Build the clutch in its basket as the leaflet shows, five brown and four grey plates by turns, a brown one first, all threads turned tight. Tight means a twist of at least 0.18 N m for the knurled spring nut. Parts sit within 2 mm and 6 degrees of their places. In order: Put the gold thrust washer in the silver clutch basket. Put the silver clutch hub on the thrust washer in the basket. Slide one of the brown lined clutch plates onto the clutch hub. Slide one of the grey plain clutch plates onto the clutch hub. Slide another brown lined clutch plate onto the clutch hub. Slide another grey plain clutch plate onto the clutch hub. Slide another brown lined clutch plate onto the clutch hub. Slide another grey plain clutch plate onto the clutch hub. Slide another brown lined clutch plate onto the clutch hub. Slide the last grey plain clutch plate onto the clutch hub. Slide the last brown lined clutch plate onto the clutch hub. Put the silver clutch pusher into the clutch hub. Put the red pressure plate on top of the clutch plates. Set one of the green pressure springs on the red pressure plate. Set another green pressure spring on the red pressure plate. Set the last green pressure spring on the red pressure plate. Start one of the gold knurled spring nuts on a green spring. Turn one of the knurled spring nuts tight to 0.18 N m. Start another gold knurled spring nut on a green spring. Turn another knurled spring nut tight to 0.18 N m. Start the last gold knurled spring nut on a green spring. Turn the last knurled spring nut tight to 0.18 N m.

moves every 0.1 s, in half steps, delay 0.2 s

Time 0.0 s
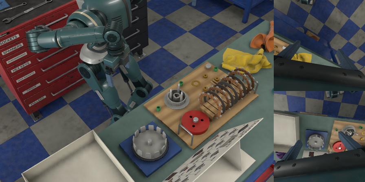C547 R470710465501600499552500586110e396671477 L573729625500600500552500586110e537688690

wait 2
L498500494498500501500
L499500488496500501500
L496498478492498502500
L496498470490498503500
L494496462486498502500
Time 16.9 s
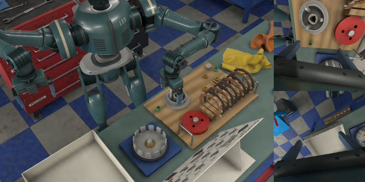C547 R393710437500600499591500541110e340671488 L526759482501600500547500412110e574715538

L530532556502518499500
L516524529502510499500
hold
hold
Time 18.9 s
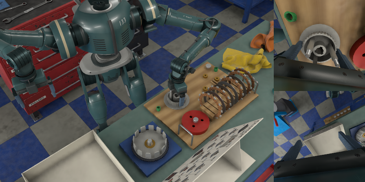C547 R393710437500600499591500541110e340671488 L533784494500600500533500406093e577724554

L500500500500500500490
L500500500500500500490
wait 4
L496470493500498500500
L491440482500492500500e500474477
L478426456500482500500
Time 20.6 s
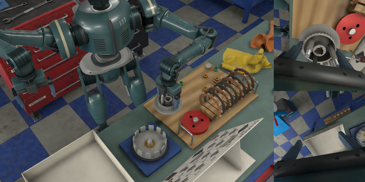C547 R393710437500600499591500541110e340671488 L518759465500600500571500429093e563716522

L457494418500464500500
L457506420498466501500
L457516420498466501500
L457522418498464499500
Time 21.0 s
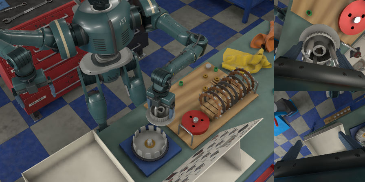C547 R393710437500600499591500541110e340671488 L509758447500600501587501450093e550714508

L459524420498466499500
L464522429498470499500
L472518443498476501500
L485508467498486501500
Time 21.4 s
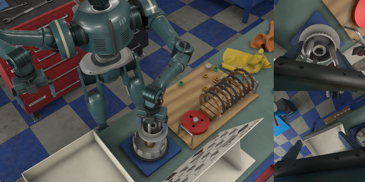C547 R393710437500600499591500541110e340671488 L500763431500600501596500473093e532714498

L497500488
hold
hold
L500512500
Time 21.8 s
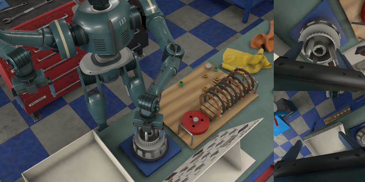C547 R393710437500600499591500541110e340671488 L498764427500600500598500480093e526714496

L500524500e500506500
L500532500e501510502
L502532499e501514504
L501538502e498520501
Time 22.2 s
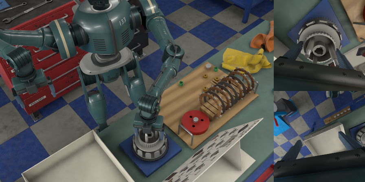C547 R393710437500600499591500541110e340671488 L498769427500600500598500479093e526716496

L500538500e496518501
L500524500
L500506500
hold
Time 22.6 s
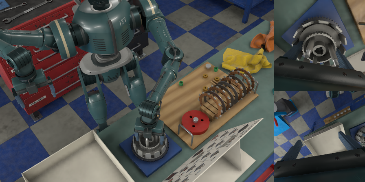C547 R393710437500600499591500541110e340671488 L498776427500600500598500479093e525719496

hold
L500500500500500500511
hold
hold
hold
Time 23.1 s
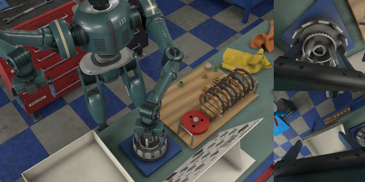C547 R393710437500600499591500541110e340671488 L498776427500600500598500479103e525719496

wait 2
L500466500
L501430502498498501460
L510408506490494501460
L519404509482488501460
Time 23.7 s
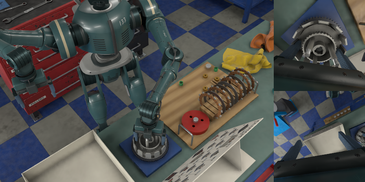C547 R393710437500600499591500541110e340671488 L498771427500600500598500479104e526716496

L526406512474484503500e574462529
L528414513470482504500e574470536
L531432514468482505500e571484541
L530452512468482503460
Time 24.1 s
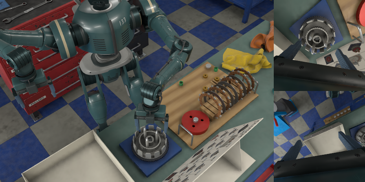C547 R393710437500600499591500541110e340671488 L503749429500598481600499491100e541709502

L530476512469482500460
L530496512469482500460
L530516512468482498460
L530530512468482498460
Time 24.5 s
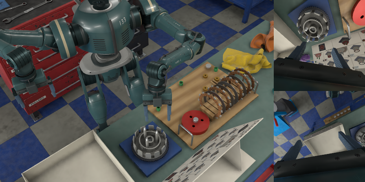C547 R393710437500600499591500541110e340671488 L509742431502592461600499503068e554710511

L524542510475486499466
L517546508483490498500
L507530504492496500500
L502512501
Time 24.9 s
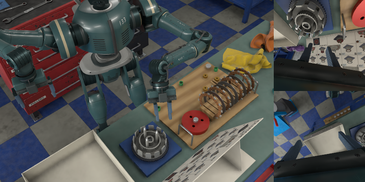C547 R393710437500600499591500541110e340671488 L514749434509582443599499515032e561717519

L500500500500500500500
L500500500
B500500501
B500499508
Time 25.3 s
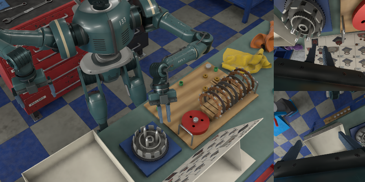C547 R393710437500600499591500541110e340671488 L515752434510581441599500516021e561718519

B500498520
B500496535
B500494549
B500492560
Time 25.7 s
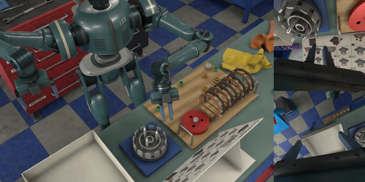C547 R401710433500600499588500547110e343671482 L523752439514581442597500523021e562718526

B501491567
B501491572
B501491573
B500491572
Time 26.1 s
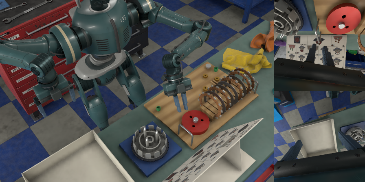C547 R421710425500600499579500562110e357670462 L540752453524581446592500540021e563718547

B500491567
B500492560
B501494549
B501496536
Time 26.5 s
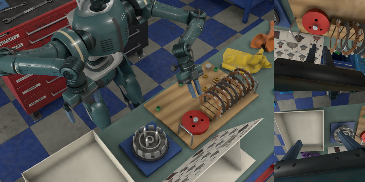C547 R445710421500600499564500576110e374670444 L556752472534581452582500557021e560718569

B500498522
hold
hold
hold
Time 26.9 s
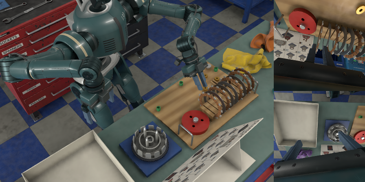C547 R454710421501600499559500581110e382670439 L561752480538581454577500563021e558718577

hold
hold
L506518490
L513536478
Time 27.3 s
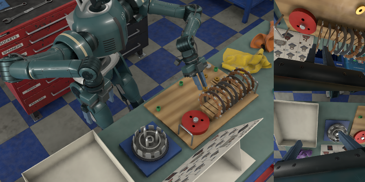C547 R454710421501600499559500581110e382671439 L561752480538580454578500563021e558718577

L518546474
L517540479
L509522487
L503508497
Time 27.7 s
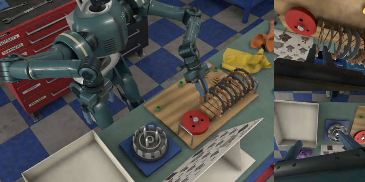C547 R454710421501600499559500581110e382671439 L564760475537581454578500563021e556722574

hold
L500500500500498500480
hold
hold
hold
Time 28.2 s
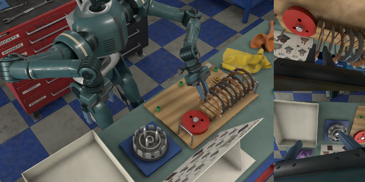C547 R454710421501600499559500581110e382671439 L564761475538581455577500564016e556723573

hold
hold
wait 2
L488470516
L475440532
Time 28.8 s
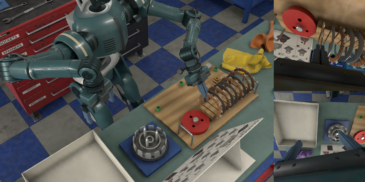C547 R454710421501600499559500581110e382671439 L564761475538581455577500564003e556723573

L466420542
L460416544e511458524
L454420529494502510500e506462515
L450430505489504520500e504474507
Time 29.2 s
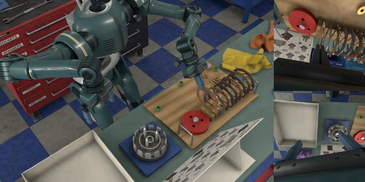C547 R454710421501600499559500581110e382671439 L559748482538580454577500564003e558716578

L452452482487504528500
L455470465484504531500
L457478456482504534500
L457482456482504534500
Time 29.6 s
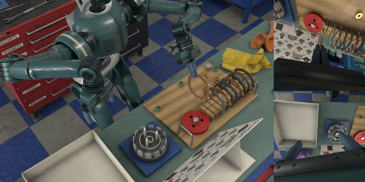C547 R454710421501600499559500581110e382671439 L548735481524581447577517561003e558714577

L457484456482504532500
L455488456480506532500
L457492456480506534500
L457498456482504534500
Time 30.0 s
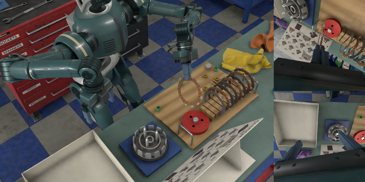C547 R454710421501600499559500581110e382671439 L539732472503577436572543555003e557719572

L457506456482504532500
L455512456482504532500
L455518456482504534500
L454522454482504534500e475550486
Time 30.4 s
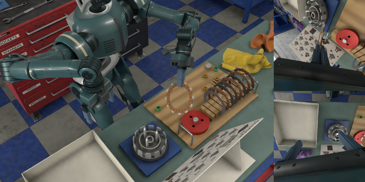C547 R454710421501600499559500581110e382671439 L529733461481564426558569544003e554728568

L454530454482504532500e472554487
L452534455482504532500e467560484
L452540455482504534500e460566482
L452540453480504534500e453564480
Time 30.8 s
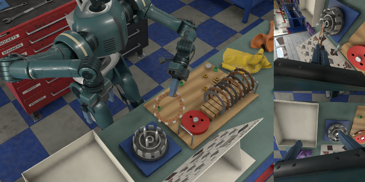C547 R454710421501600499559500581110e382671439 L520738453466549420543584534003e548740565

L452544453482504532500
L452544455482504532500
L456538460485504529500
L464532466488502524500
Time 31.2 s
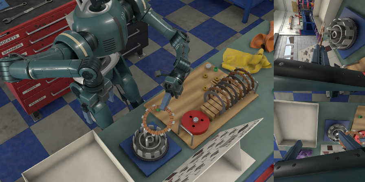C547 R454710421501600499559500581110e382670439 L508748441452525416518596519003e536753560

L480518481491500513500
L494506493
L500500500500500500500
hold
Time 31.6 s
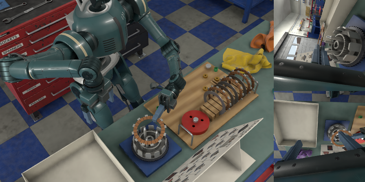C547 R454710421501600499559500581110e382670439 L503753437450514415507599512003e528759556

L500504500
L501524502
L501548502500498500500
L499554502
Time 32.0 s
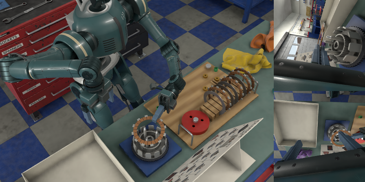C547 R454710421501600499559500581110e382670439 L503755437449515415508599513003e528760557

L498548501
L500544500
L500540500500500500510
L500526500500498500506
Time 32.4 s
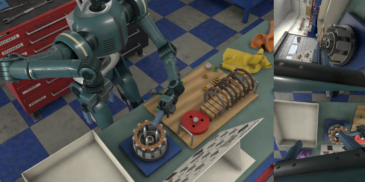C547 R454710421501600499559500581110e382670439 L503766437450515415508599513003e523764558

L501510504
L509502516
L519500530
L525500539e522504535
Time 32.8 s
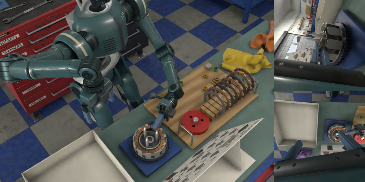C547 R454710421501600499559500581110e382670439 L503769438451515414507599513007e522766559

L523502537
L517504524
L505500509
hold
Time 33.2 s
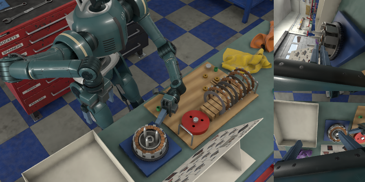C547 R454710421501600499559500581110e382670439 L507769445451515414508599513007e525767566

hold
L498490494509500495500
L495480489518502489500
L493472483523502485500
